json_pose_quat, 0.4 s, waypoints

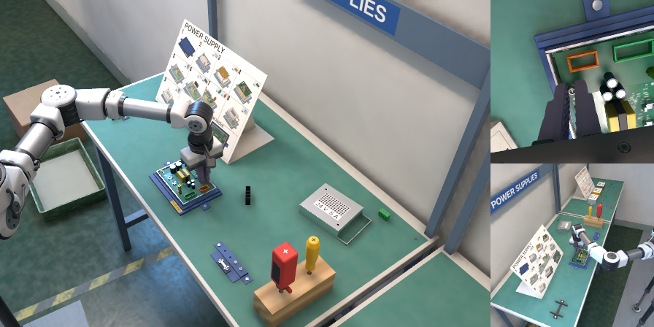R 771 74 37, 0 -1 -100, -99 -10 0, 8. Base. Camera 374 -879 1094, 35 62 -70, 87 -49 0
{"arm": {"position": [0.771, 0.074, 0.037], "rotation": [0.002, 0.742, -0.670, 0.003], "gripper": 0.008}, "base": [0.000, 0.000, 0.000]}

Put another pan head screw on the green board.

{"arm": {"position": [0.771, 0.074, 0.035], "gripper": 0.023}}
